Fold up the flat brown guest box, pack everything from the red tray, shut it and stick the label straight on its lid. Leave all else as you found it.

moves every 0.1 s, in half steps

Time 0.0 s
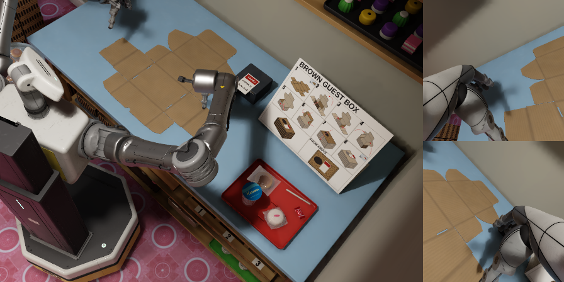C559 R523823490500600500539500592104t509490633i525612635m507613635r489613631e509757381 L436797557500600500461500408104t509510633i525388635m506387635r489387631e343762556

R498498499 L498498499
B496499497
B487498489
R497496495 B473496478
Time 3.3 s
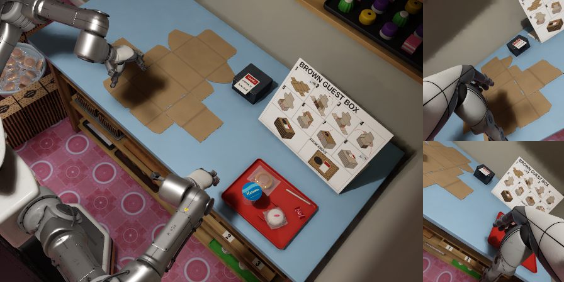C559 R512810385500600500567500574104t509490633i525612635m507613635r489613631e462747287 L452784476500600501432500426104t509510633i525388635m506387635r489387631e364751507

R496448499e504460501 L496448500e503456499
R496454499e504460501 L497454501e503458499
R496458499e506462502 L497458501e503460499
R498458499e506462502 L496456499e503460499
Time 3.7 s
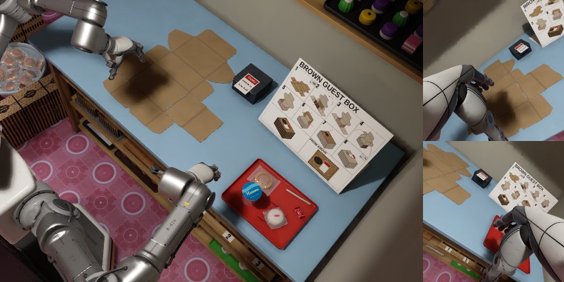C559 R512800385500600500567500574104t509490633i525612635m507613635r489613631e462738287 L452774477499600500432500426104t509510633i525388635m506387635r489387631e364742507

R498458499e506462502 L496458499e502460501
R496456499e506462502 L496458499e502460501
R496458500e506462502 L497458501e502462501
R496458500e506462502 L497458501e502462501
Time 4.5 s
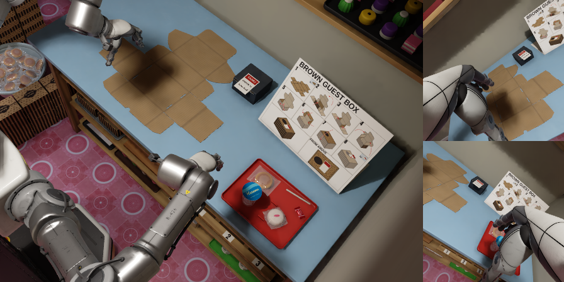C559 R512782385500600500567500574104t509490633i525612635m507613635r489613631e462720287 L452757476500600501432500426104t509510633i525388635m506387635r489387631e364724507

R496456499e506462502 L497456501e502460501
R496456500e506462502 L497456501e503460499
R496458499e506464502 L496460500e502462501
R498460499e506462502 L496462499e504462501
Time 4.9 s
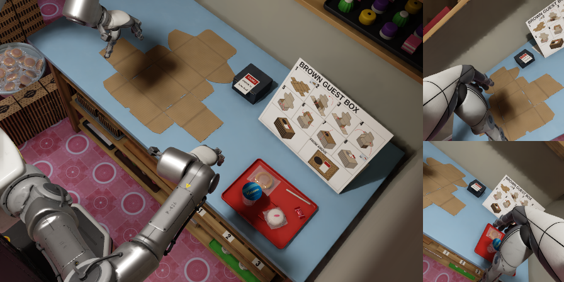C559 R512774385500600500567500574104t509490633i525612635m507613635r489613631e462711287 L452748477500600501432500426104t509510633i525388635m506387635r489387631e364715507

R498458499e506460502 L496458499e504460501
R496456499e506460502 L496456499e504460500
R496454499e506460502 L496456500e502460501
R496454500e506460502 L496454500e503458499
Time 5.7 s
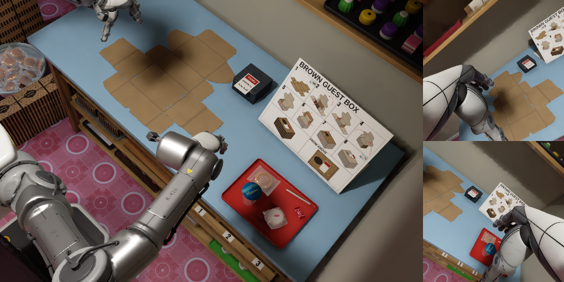C559 R512756385500600500567500574104t509490633i525612635m507613635r489613631e462693287 L452730476500600501432500426104t509510633i525388635m506387635r489387631e364697507

R496456499e506464502 L496458500e502460501
R496458499e506462502 L496458500e502462501
R496464500e508462503 L496464500e504464501
R496472500e509466503 L496472499e503468503
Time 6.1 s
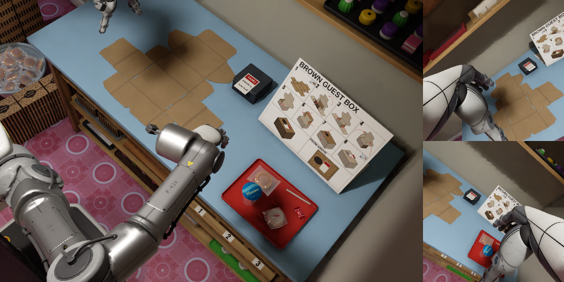C559 R512748385500600500567500574104t509490633i525612635m507613635r489613631e462684287 L452722476500600501432500426104t509510633i525388635m506387635r489387631e364689507

R496480499e508478501 L496480499e504478501
R498488499e506492502 L496488500
Re506502502
R496494499
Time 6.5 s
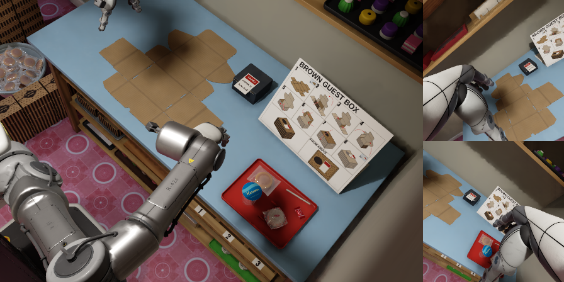C559 R512746385500600500567500574104t509490633i525612635m507613635r489613631e462681287 L452721477500600501432500426104t509510633i525388635m506387635r489387631e364686507

hold
L496498499
hold
E509504
E532514
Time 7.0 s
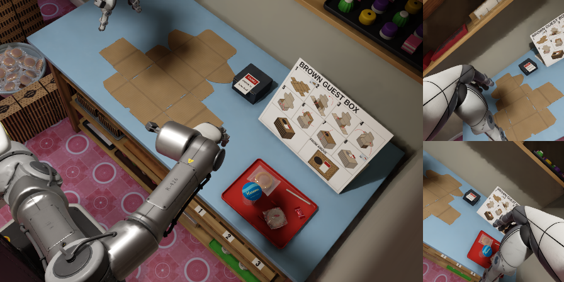C559 R512746385500600500567500574104t509490633i525612635m507613635r489613631e462681287 L452721476500600501432500426104t509510633i525388635m506387635r489387631e364686507

E563527
E586537
E591539
E573531
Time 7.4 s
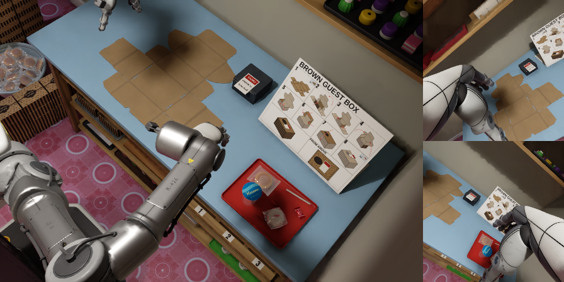C559 R512746385500600500567500574104t509490633i525612635m507613635r489613631e462681287 L452721476500600501432500426104t509510633i525388635m506387635r489387631e364686507

hold
hold
hold
hold
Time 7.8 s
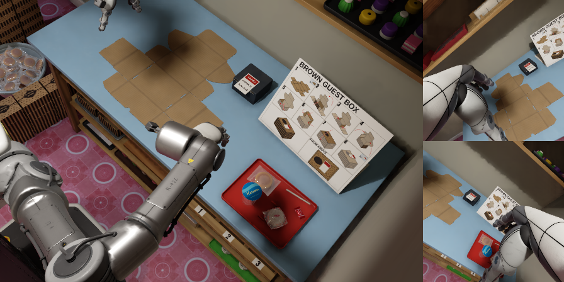C559 R512746385500600500567500574104t509490633i525612635m507613635r489613631e462681287 L452721476500600501432500426104t509510633i525388635m506387635r489387631e364686507

hold
hold
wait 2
L499504496494500500500
L502514484484500498500
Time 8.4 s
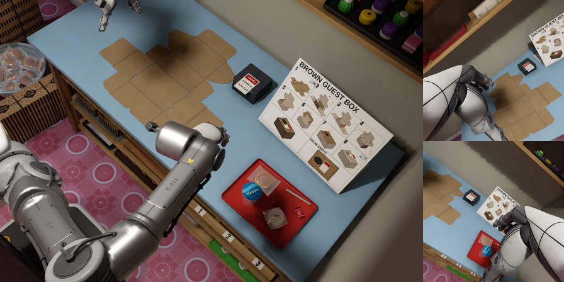C559 R512746385500600500567500574104t509490633i525612635m507613635r489613631e462681287 L452721475500600498432498426104t509510633i525388635m506387635r489387631e365686507

L508526473472498496500e504526513
L511534462459498495500e501532516
L513538449446494493500e501546521
L514536440432490492500e501562527
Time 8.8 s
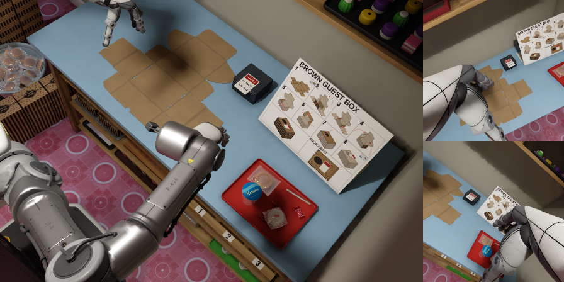C559 R512746385500600500567500574104t509490633i525612635m507613635r489613631e462681287 L456729465504594466434477429104t509510633i525388635m506387635r489387631e365693510

L517528434417484493500e499570528
L522516433402476496500e496586531
L527498441392466500500e493598531
L535478461381458505500e486604529
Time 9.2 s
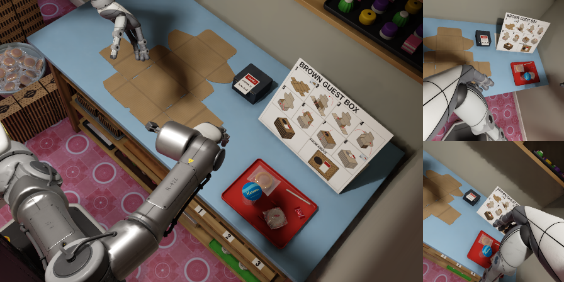C559 R512746385500600500567500574104t509490633i525612635m507613635r489613631e462681287 L462729449518549415446432450104t509510633i525388635m506387635r489387631e364709516

L545460493370450511500e481612526
L554454537361440519500e474626525
L564462591354432529500e468632516
L568488648345428537500e462636509
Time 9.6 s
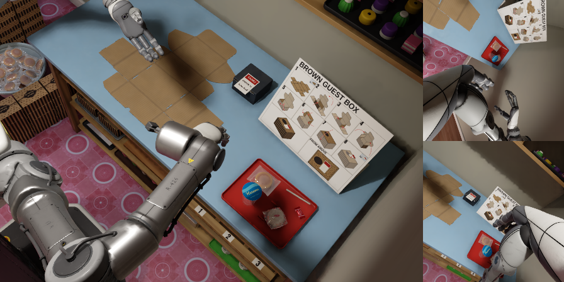C559 R512746385500600500567500574104t509490633i525612635m507613635r489613631e462680287 L477717461557466426470407519104t509510633i525388635m506387635r489387631e359732521

L562534700340424544500e452638502
L547596739336420551500e446638493
L521668758334418555500e438636484
L483740753334416558500e434634474
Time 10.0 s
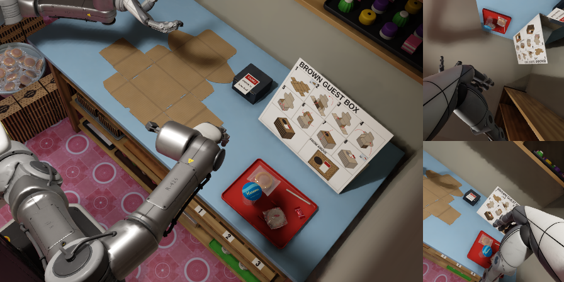C559 R512746385500600500567500574104t509490633i525612635m507613635r489613631e462681287 L487742516591466525463465586104t509510633i525388635m506387635r489387631e348759520

L439804723337416561500
L398832674340416561500
L387772610357418550500e446586463
L403662564384424535500e471558472
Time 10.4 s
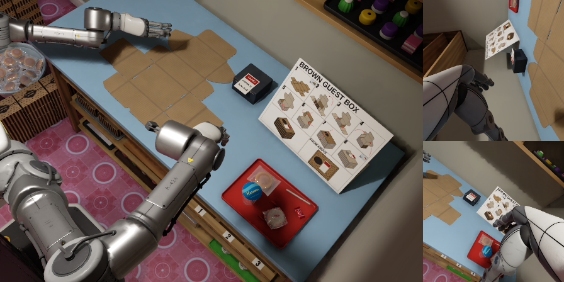C559 R512746385500600500567500574104t509490633i525612635m507613635r489613631e462681287 L467806550557554562419528552104t509510633i525388635m506387635r489387631e334781514

L423582535406434526500e488534481
L430548519419438522500
L431540505427444522500
L431536497433448519500e496512493
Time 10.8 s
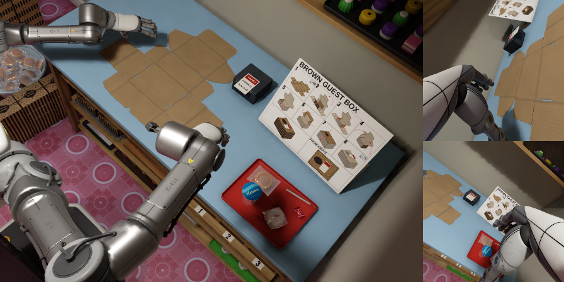C559 R512746385500600500567500574104t509490633i525612635m507613635r489613631e462681287 L451819553524590536404527495104t509510633i525388635m506387635r489387631e331786511

L435528490440454518500e497514491
L441524484449460518500e499512493
L441522487459466517500e496510493
L435524498470468518500e490510493
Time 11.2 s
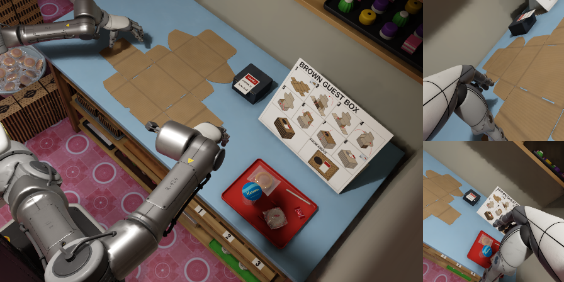C559 R512746385500600500567500574104t509490633i525612635m507613635r489613631e462681287 L438825549507600506408509462104t509510633i525388635m506387635r489387631e329789509

L429530512478472518500e485510493
L430530522485478517500e483510494
L443524521493484513500e487508495
L467512512498492507500e494504497
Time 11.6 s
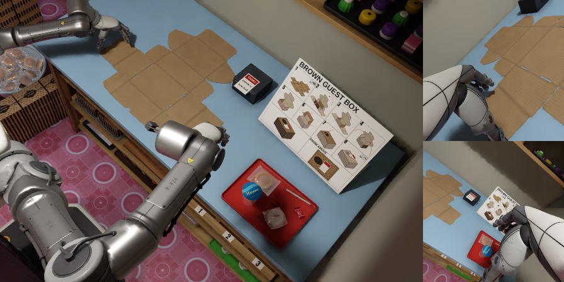C559 R512746385500600500567500574104t509490633i525612635m507613635r489613631e462681287 L425831553497600497415496448104t509510633i525388635m506387635r489387631e324791507

hold
L497498500
hold
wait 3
L496498498
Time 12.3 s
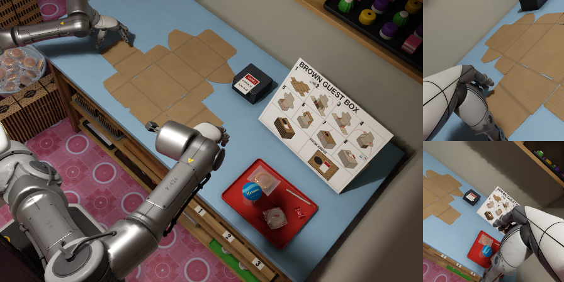C559 R512746385500600500567500574104t509490633i525612635m507613635r489613631e462681287 L424831553496600498415495448104t509510633i525388635m506387635r489387631e324792507

hold
hold
hold
R497498500 L497498500
R496500507504502502500
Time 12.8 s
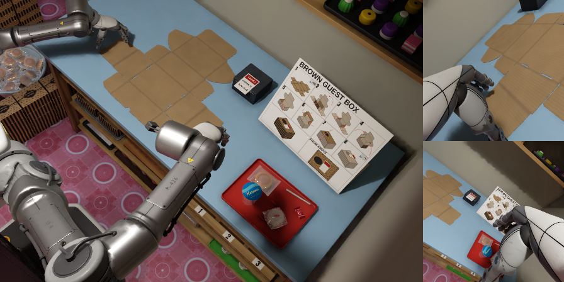C559 R512746385500600500567500574104t509490633i525612635m507613635r489613631e462681287 L424831553496600498415495448104t509510633i525388635m506387635r489387631e324792507

R490502518511506509500
R485504534521510516500 L499498499
R480504549528512523500
R474502563535516531500
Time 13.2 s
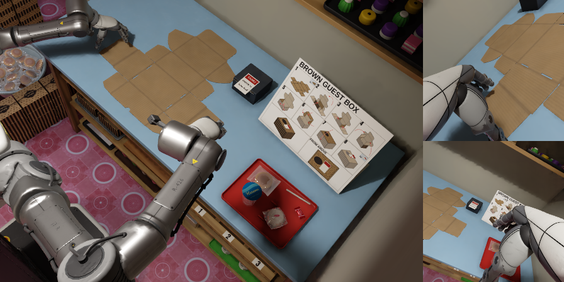C559 R508747395487598517573498568104t509490633i525612635m507613635r489613631e466684287 L424831553496600498415495448104t509510633i525388635m506387635r489387631e324792507

R471498574543524539500
R468492583548528551500
R469484587553532562500
R474476588557538572500
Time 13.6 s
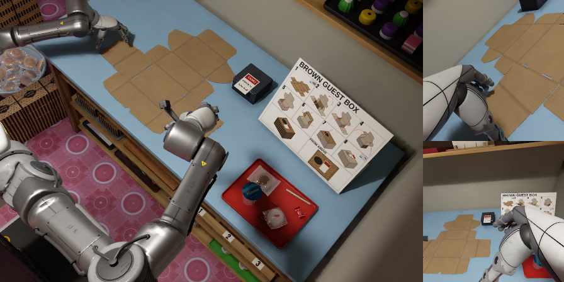C559 R501744414459574554585509552104t509490633i525612635m507613635r489613631e476694289 L424831553496600498415495448104t509510633i525388635m506387635r489387631e324792507

R482468586560542584500
R494462580562544595500
R509462571562548606500e553590521
R528466559560550616500e550600521
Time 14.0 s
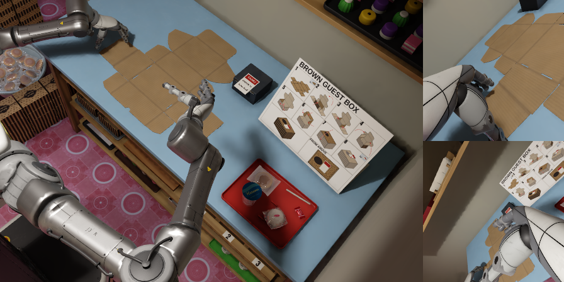C559 R502734433454507589578552536104t509490633i525612635m506613635r489613631e487709293 L424831553496600498415495448104t509510633i525388635m506387635r489387631e324792507

R548476542560550625500
R566492529560550633500
R586514512560552639500e530624526
R605540497561554643500e523618533
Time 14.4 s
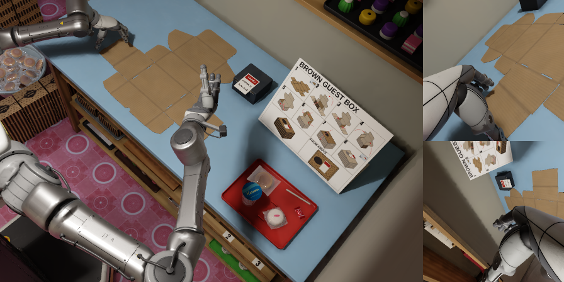C559 R521731438515448584519585549104t509490633i525612635m506613635r489613631e494732298 L424831553496600498415495448104t509510633i525388635m506387635r489387631e324792507

R611572486563558645500e515618533
R602608477561560646500e507620540
R581640470560560645500e496622537
R555664468557562639500e489618541
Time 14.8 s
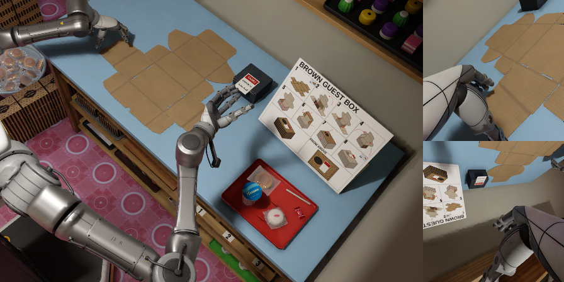C559 R545757431589479540472546585104t509490633i525612635m506613635r489613631e495757304 L424831553496600498415495448104t509510633i525388635m506387635r489387631e324792507

R528678474554564633500e483614546
R509682497549564627500e485608566
R496672537543558619500e493596595
R478652576537552609500e500580619
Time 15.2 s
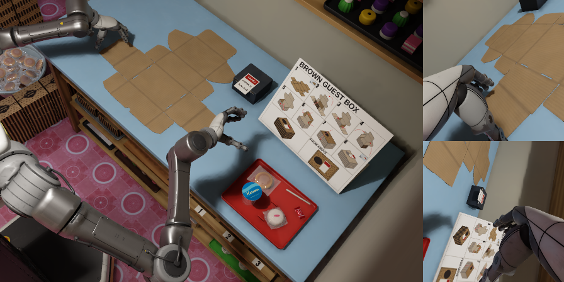C559 R547798432583556505497495600104t509490633i525612635m506613635r489613631e492780317 L424831553496600498415495448104t509510633i525388635m506387635r489387631e324792507

R456630596527546598500e499562627
R434608601520540588500e497548624 L497498500
R421586597513536578500e494536616
R416568588508530567500e490526606
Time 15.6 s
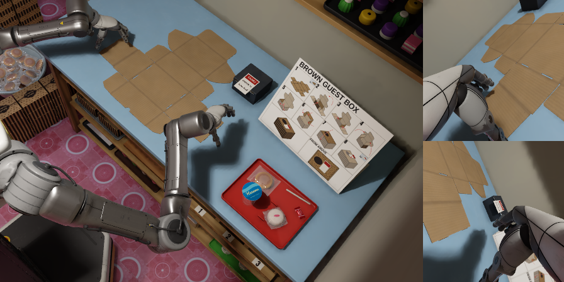C559 R531822453534594498532491594104t509490633i525612635m506613635r489613631e491791342 L424831553496600498415495448104t509510633i525388635m506387635r489387631e323792507

R419550577504524557500e489518593
R425538566502520545500e488512580
R438524553500516535500e490506565
R452514540499510525500e493502551
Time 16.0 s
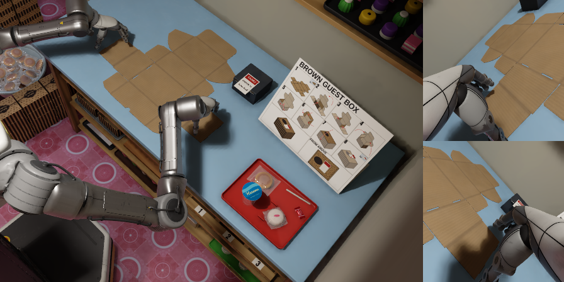C559 R515830467502600496546503589104t509490633i525612635m506613635r489613631e489794358 L424831553496600498415495448104t509510633i525388635m506387635r489387631e323792507

R468506525498506516500e495500535
R486502511
R496498501501500501500
hold
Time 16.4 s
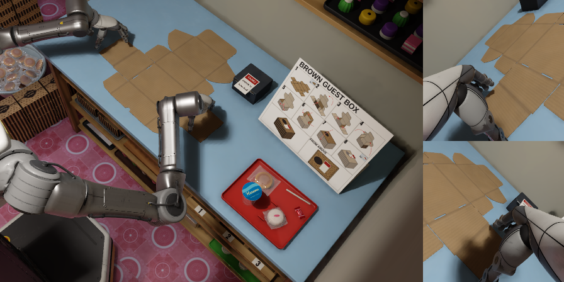C559 R512831469498600495548506588104t509490633i525612635m506613635r489613631e488794363 L424831553496600498415495448104t509510633i525388635m506387635r489387631e323792507

hold
hold
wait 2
R499496496
hold
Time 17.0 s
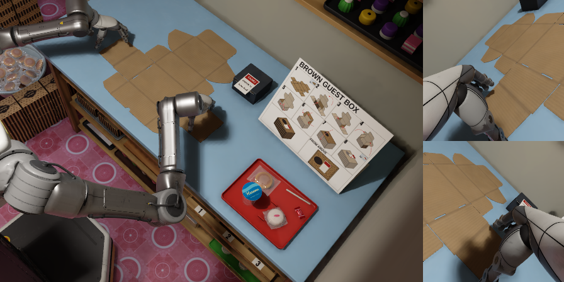C559 R512831469498600495548505588104t509490633i525612635m506613635r489613631e488794362 L424831553496600498415495448104t509510633i525388635m506387635r489387631e323792507

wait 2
Lm500501500
Li497500500m499516499r500509501
Li494500500m498543486r499540495
Li493500500m500558462r500566467
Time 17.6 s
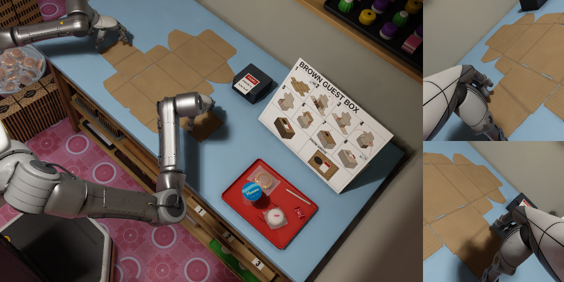C559 R512831469498600495548505588104t509490633i525612635m506613635r489613631e488794362 L424831553496600498415495448090t509510633i520388635m505420627r488415630e323792507

Li495500500m501545450r500555446
Li497500500m502521462r502526452
Lr501503474
Lm500501494r501500491
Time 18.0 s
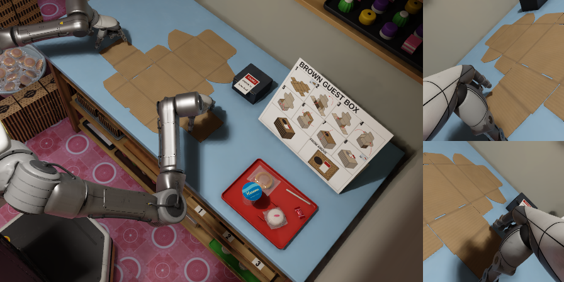C559 R512831469498600495548505588104t509490633i525612635m506613635r489613631e488794362 L424831553496600498415495448073t509510633i516389635m506453582r489456575e323792507

Lm500500498r500500495
Rm500499500
Ri497500500m499484499r500491501
Ri494500500m498457486r499460495
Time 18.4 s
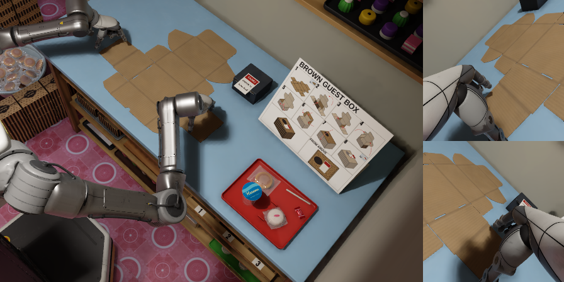C559 R512831469498600495548505588101t509490633i523612635m506602635r489607632e488794362 L424831553496600498415495448073t509510633i516389635m506453580r489457571e323792507

Ri493500500m500442462r500434467
Ri495500499m501455450r500445446
Rm502479462r502474452
Rr501497474
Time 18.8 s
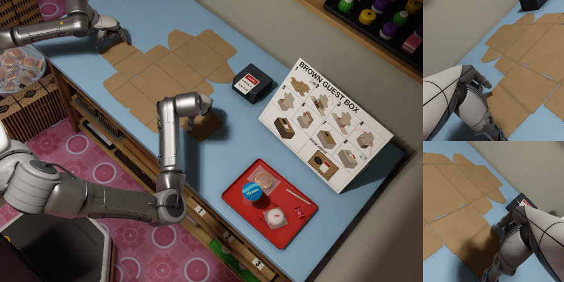C559 R512831469498600495548505588071t509490633i517608636m506547583r489543578e488794362 L424831553496600498415495448073t509510633i516389635m506453580r489457571e323792507

Rm500499494r501500491
Rm500500498r500500495
R506502506t501505501i499499500 L506502506t501495501i500504501
R517512517t501509501i499496500 L517512517t501491501i500507501
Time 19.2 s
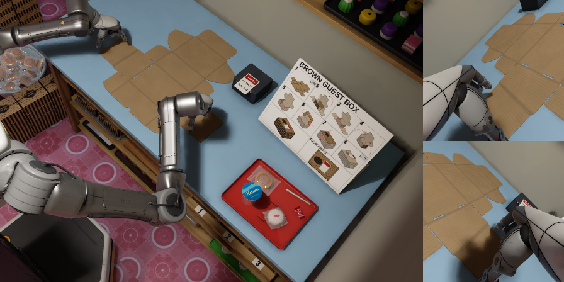C559 R513832470498600495547505588067t509493634i516605636m506547580r489543571e488794363 L425832554496600497415495448068t509507634i516393636m506453580r489457571e324792507

R526520528t502511500i500494499 L525520526t502489500i500509500
R529522530t502510500i500495499 L528522529t502490500i500506499
R528522529t502510499 L529522528t502491499
R526520528t502510496i500495499 L529518528t502490496i500504499
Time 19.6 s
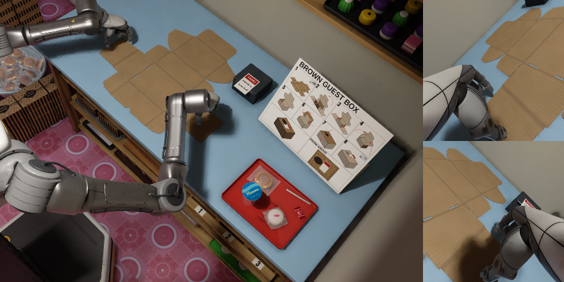C559 R520837477497600495547506588049t511507633i516598636m506547580r489543571e488793370 L431837561496600497415495448050t511494633i517402636m506453580r489457571e332791508

R526520525t502510492i500493496 L526520528t503490492i500507496
R528520526t503510490i500490493 L526520528t503490490i500510493
R528522529t502506494i500491490 L526520528t502494494i500510490
R528520529t501503496i500494493 L528520529t501497496
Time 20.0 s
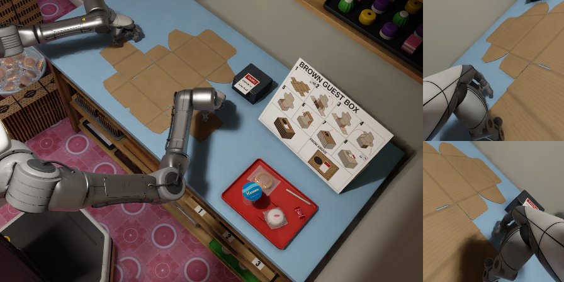C559 R526842483497600495547506588031t514518624i516585627m506547580r489543571e487791378 L437842567496600497415495448032t514482624i517415627m506453580r489457571e342788508

R519516520i500496495 L522514520i500504495
R510506507i500497498 L508506509t500499499i500503498
R500498500t500501500 L500498500
Rt500500502 Lt500500502
